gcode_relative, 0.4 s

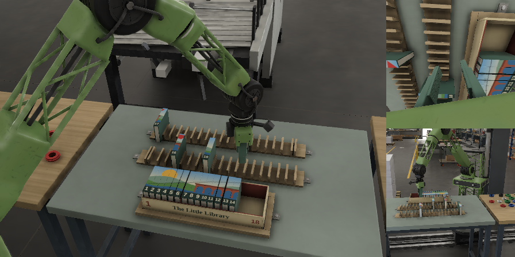R 868 -105 102, 0 -1 -100, -60 -80 1, 42. Base. Camera 199 -758 933, 48 64 -61, 77 -63 -6

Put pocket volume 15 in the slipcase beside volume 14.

G91 G1 X35.7 Y27.6 Z-0.7 A0.1 B0.2 C-33.0 S42.5
